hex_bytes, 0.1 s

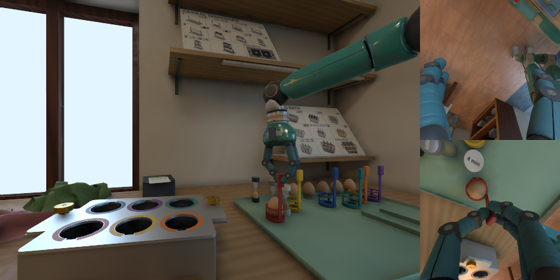R 194 101 477, 2 99 -11, 70 -9 -71, 0, tips 0 -10 145, 12 5 145, -12 10 147. L -429 -11 -330, 0 100 0, 70 0 72, 126, tips 0 75 145, 12 -74 147, -12 -74 147. Base. Head -46 0. Camera 231, 0 0 100, 100 0 0

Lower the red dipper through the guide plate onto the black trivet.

7FD8057C2800800800FFF8008277E98007E57F08007DD7EB800800800800800800000800800800800800800800800800800800800800800
